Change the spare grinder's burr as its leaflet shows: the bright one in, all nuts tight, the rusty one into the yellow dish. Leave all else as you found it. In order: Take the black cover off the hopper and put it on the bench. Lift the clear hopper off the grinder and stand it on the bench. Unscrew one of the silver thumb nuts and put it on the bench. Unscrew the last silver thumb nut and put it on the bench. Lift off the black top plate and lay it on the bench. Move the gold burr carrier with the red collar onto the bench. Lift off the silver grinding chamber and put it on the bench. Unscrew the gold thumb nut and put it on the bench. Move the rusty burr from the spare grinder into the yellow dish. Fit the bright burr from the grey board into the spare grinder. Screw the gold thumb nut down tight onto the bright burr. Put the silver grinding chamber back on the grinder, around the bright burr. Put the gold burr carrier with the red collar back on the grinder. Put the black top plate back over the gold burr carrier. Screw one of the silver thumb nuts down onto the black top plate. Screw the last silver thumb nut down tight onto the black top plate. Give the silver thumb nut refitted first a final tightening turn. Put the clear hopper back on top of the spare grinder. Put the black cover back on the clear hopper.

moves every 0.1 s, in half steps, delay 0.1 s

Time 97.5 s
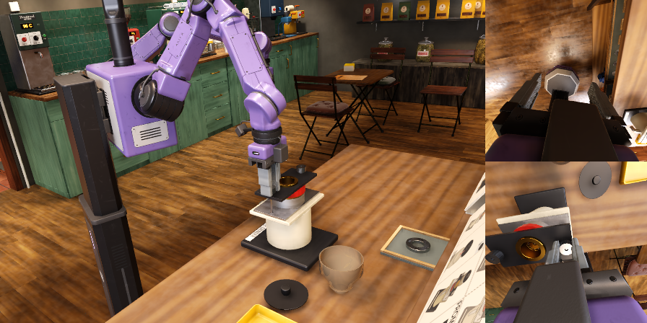C522 R509611467500600500449500414023e479500522 L514598646500600500552500415094e433520644

R500500500500352500500e490494485
R500500500500354500500e494496490
R500500500500354500500e496498495
R500500500500354500500e501500498
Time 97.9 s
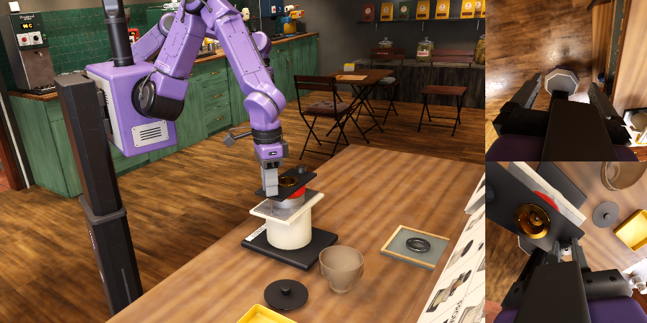C522 R509611467500600500528500404023e476498519 L514598646500600500552500415094e433520644

R500500500500352500500e502502501
R500500500500360500500e498500499
R500500500500398500500
R500500500500450500514
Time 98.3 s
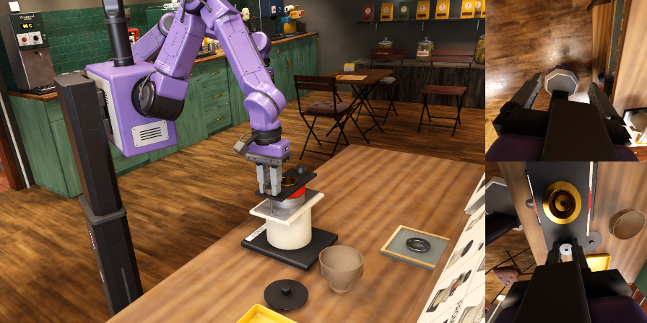C522 R509611467500600500589500454023e476498518 L514598646500600500552500415094e433520644

R500500500500522500500e514508516
R500500500500582500500
R500500500500622500500
R501500503500638500500e538526547
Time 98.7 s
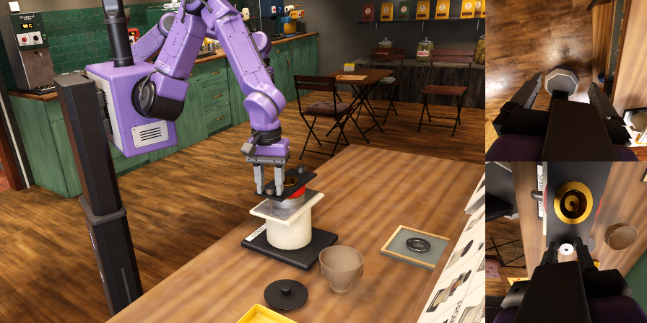C522 R509611467500600500591500459037e477498520 L514598646500600500552500415094e433520644

R500500500500644500500
R500500500500646500500e538532545
R500498500500646500500
R500500500500646500500e531530536
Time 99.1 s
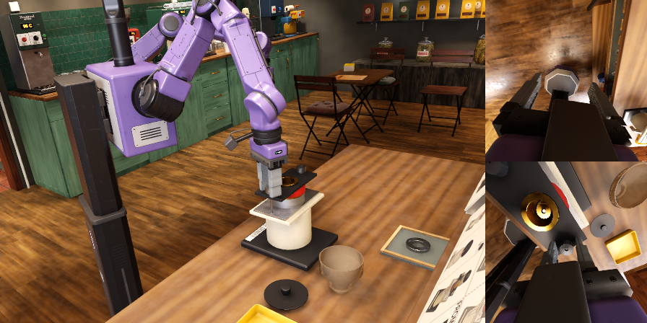C522 R509611467500600500536500407037e483503527 L514598646500600500552500415094e433520644

R500500500500646500500
R500500500500646500500e526528527
R500500500501646498500
R500500500501646498500e522528523
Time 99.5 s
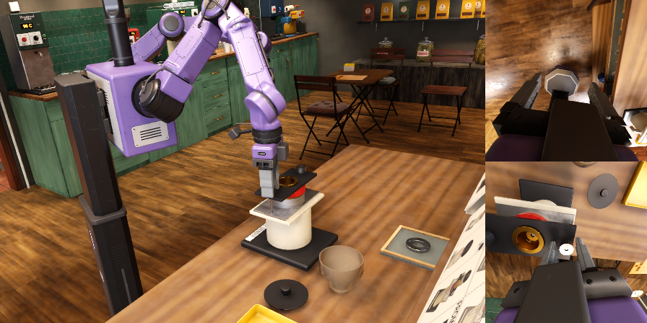C522 R509611467500600500457500410037e488507533 L514598646500600500552500415094e433520644

R498500499501646498500
R498498499500646500500e518526521
R500498500500646500500
R500500500502646501500e516522517
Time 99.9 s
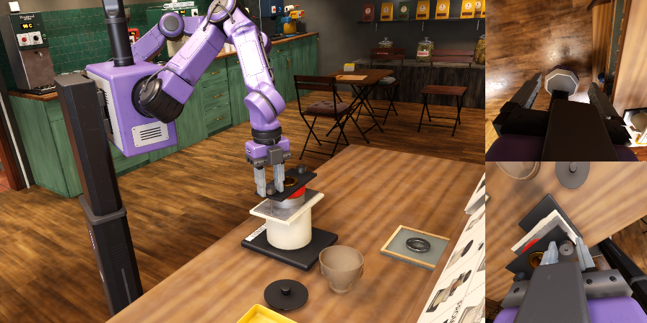C522 R509611467500600500405500469037e491511536 L514598646500600500552500415094e433520644

R500500500500646500500
R500500500500646500500e513520514
R500500500500646500500
R500500500500646500500e511518510
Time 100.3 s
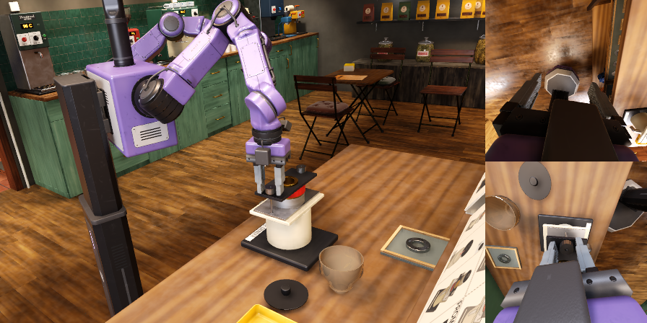C522 R509611467500600500412500548037e493515539 L514598646500600500552500415094e433520644

R500500500500646500500
R500500500500648500500e510516512
R499500502500648500500
R498500499500640500500e509514509
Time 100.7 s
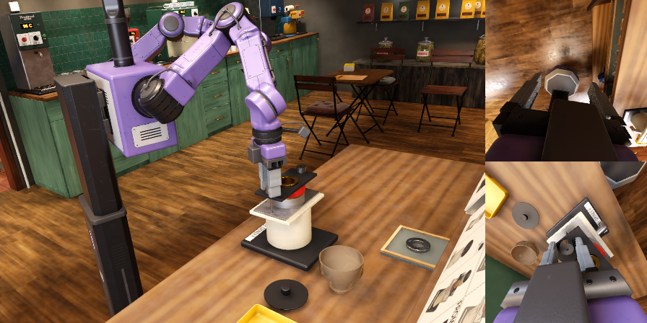C522 R509611467500600500474500597037e494517540 L514598646500600500552500415094e433520644

R500500500500602500500
hold
R500498500
R500498500500506500463
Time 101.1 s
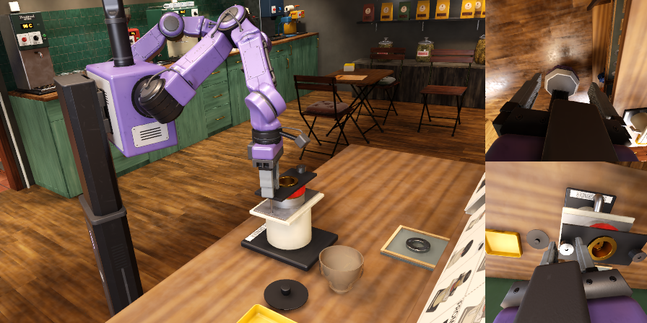C522 R509611467500600500536500593037e496519541 L514598646500600500552500415094e433520644

hold
hold
hold
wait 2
R500500500500456500500
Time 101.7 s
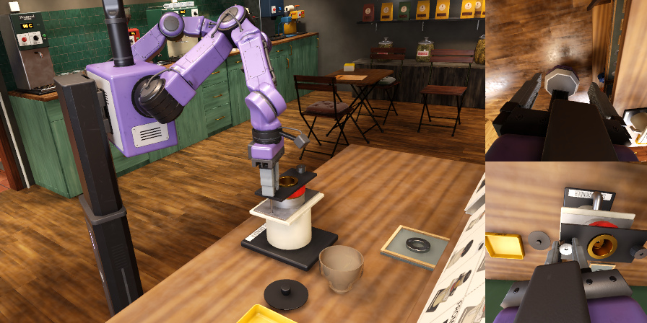C522 R509611467500600500538500592024e495519541 L514598646500600500552500415094e433520644

R500500500500410500500e495492497
R497500501500374500500e494490495
R498500499501360498500
R498500499501356498500e493486492
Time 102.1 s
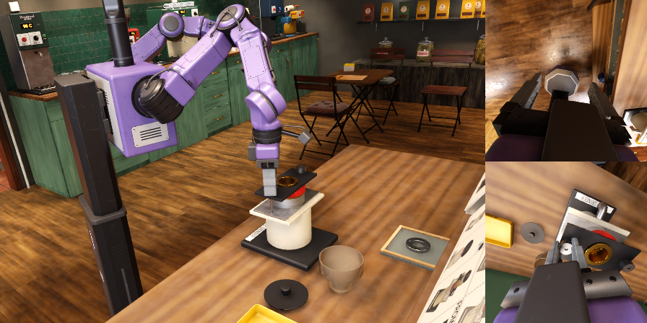C522 R509611467500600500502500600023e495518541 L514598646500600500552500415094e433520644

R498500499501354498500
R498500499501354498500e493488492
R498500499501354498500
R498500499500354500500
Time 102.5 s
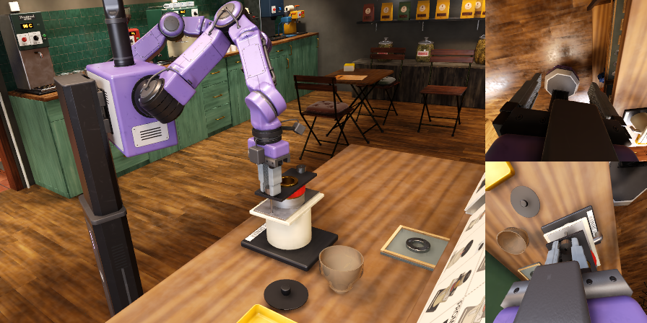C522 R509611468500600500430500571023e494516539 L514598647500600500552500415094e433520644

R498500499500354500500e488480485
R500500500500354500500
R501500498500354500500e488482485
R501500498500354500500
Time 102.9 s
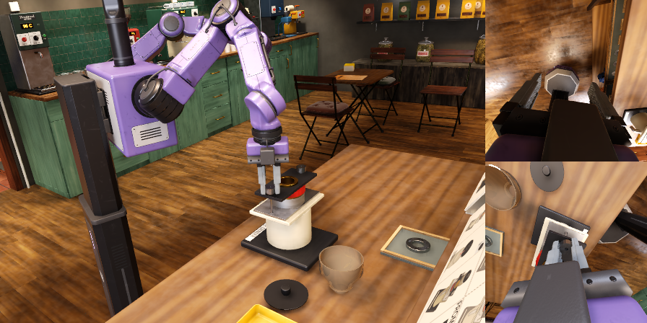C522 R509611468500600500400500498023e492512537 L514598647500600500552500415094e433520644

R501500498500354500500e485480481
R501500498500354500500
R501500498500354500500e483478477
R501500498500354500500
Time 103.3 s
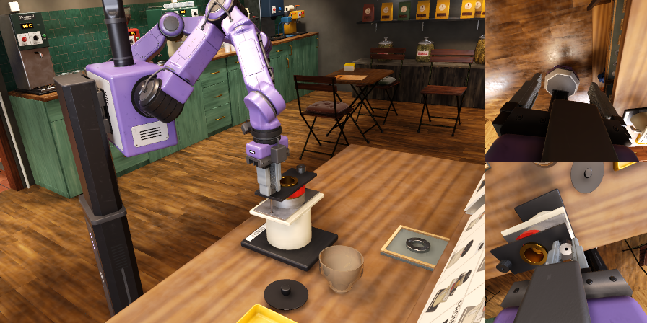C522 R509611468500600500432500426023e489509534 L514598646500600500552500415094e433520644

R501500498500354500500e478476473
R501500498500354500500
R500500500500354500500
R502500501500356500500e469474464
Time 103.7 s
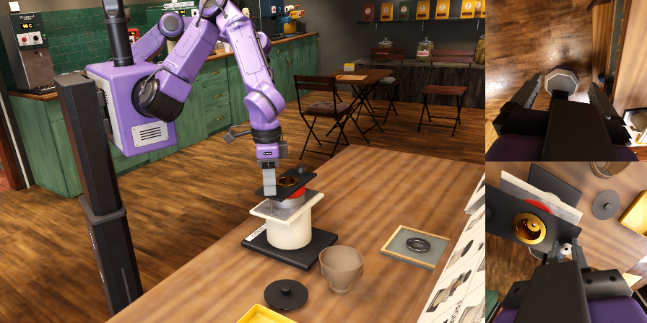C522 R509610467500600500507500400023e485505530 L514598646500600500552500415094e433520644

R502500501500356500500
R502500501500354500500
R502500501500362500500e466476457
R502500501500398500500
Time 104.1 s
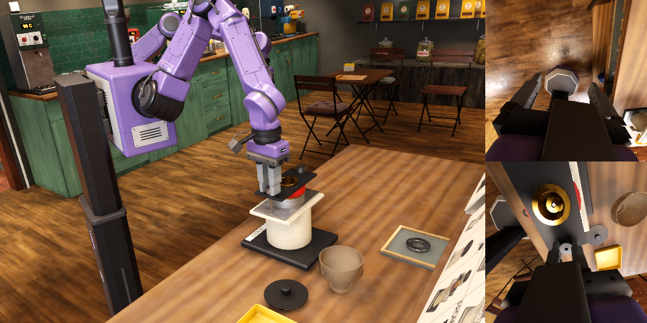C522 R509610467500600500577500436023e480500524 L514598646500600500552500415094e433520644

R502500501500450500514
R499500502500522500500
R499500502500582500500e524516528
R499500502500622500500
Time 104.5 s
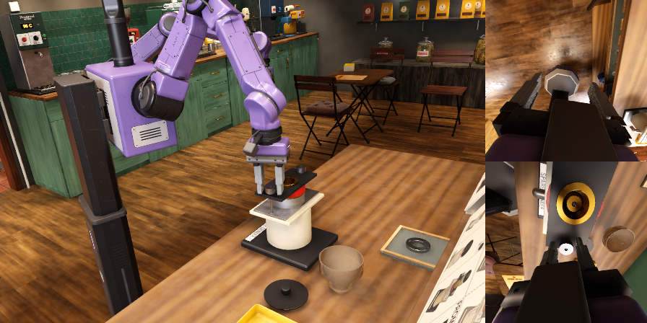C522 R509611467500600500595500469037e477498520 L514598646500600500552500415094e433520644

R500500500500640500500e538528545
R500500500500644500500
R501498498500646500500e534530538
R500500500500646500500
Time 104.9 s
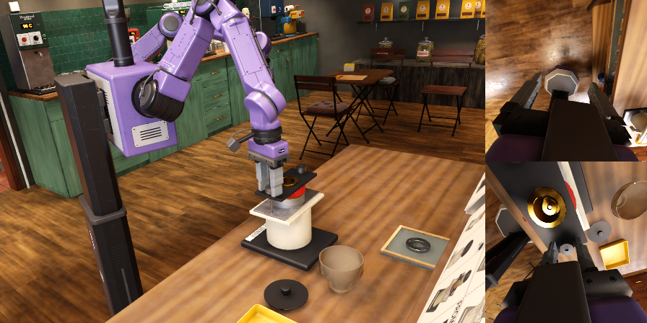C522 R509611467500600500552500415037e483502527 L514598646500600500552500415094e433520644

R500500500500646500500e530530534
R500500500500646500500
R500500500501646498500e524530528
R500500500501646498500
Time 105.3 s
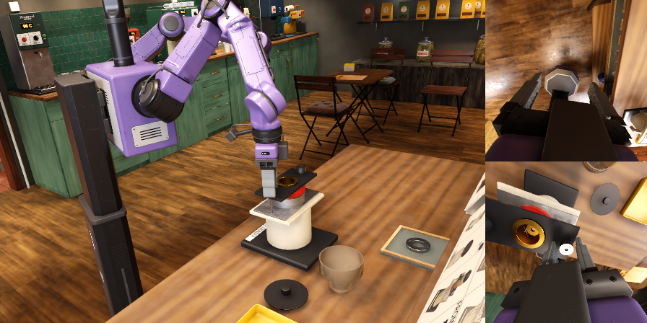C522 R509610467500600500474500403037e487507532 L514598646500600500552500415094e433520644

R500500500500646500500
R500498500500646500500e518524521
R500500500500646500500
R500500500500646500500e516522517
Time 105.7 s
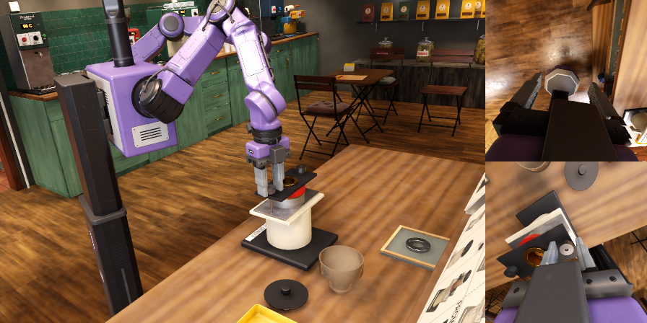C522 R509610467500600500412500453037e490511536 L514598646500600500552500415094e433520644

R498500499500648500500
R498500499500648500500e513520514
R500500500500648500500
R499500502500646500500e511518513
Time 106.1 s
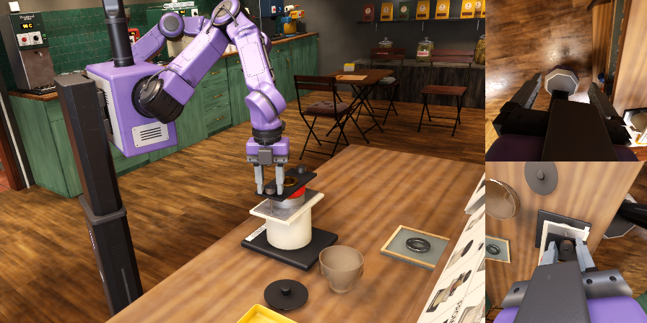C522 R509610467500600500405500532037e493514539 L514598646500600500552500415094e433520644

R500500500500646500500
R500500500500646500500e510516512
R500500500500646500500
R500500500500646500500e508514511
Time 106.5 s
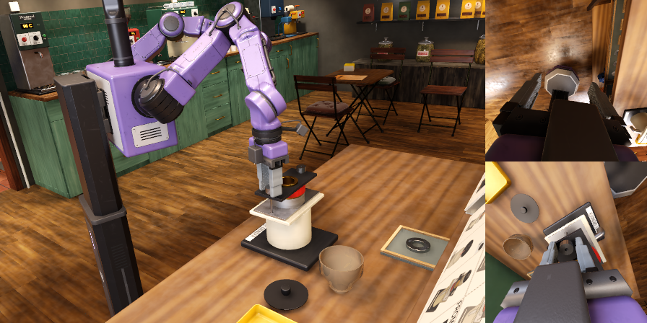C522 R509611467500600500458500591037e494517540 L514598646500600500552500415094e433520644

R500498500500638500500
R500498500500602500500
hold
R500500500
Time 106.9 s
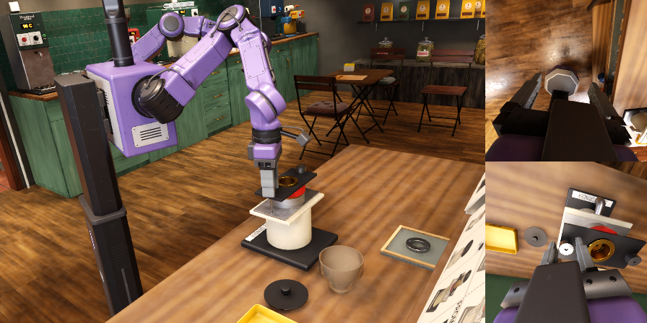C522 R509610467500600501531500595037e495518541 L514598646500600500552500415094e433520644

R500500500500506500463
hold
hold
hold
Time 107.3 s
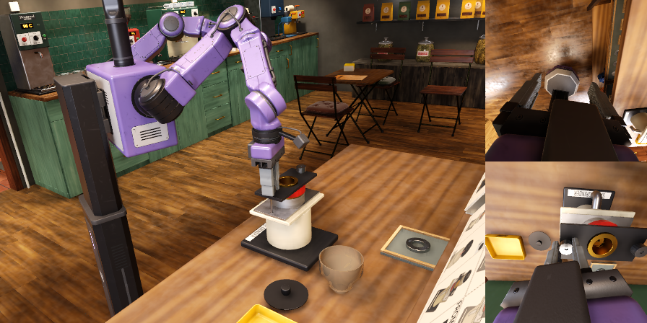C522 R509610467500600501541500591024e495518541 L514598646500600500552500415094e433520644

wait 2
R498500499498456499500e501502503
R498500499498410499500
R497500501500374500500e496494498
R498500499500360500500
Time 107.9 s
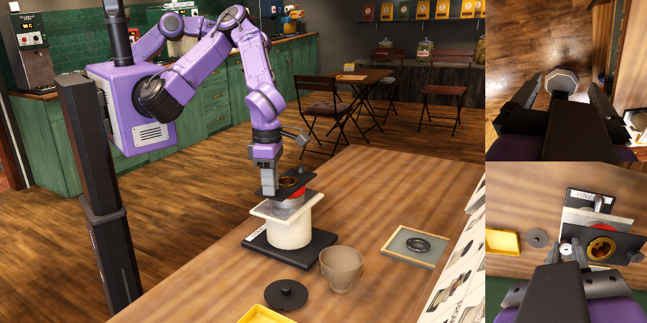C522 R509610467500600500523500597023e495518541 L514598646500600500552500415094e433520644

R498500499500356500500e494490495
R498500499500354500500
R498500499500354500500e492488494
R498500499500354500500
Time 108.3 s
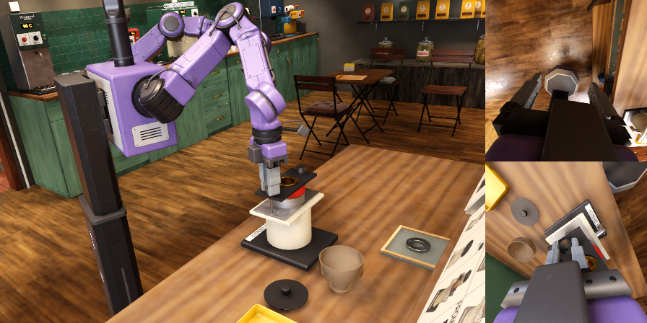C522 R509610468500600500448500585023e494516540 L514598647500600500552500415094e433520644

R498500499500354500500e491486491
R498500499500352500500
R498500499500352500500e490484488
R501500498500352500500
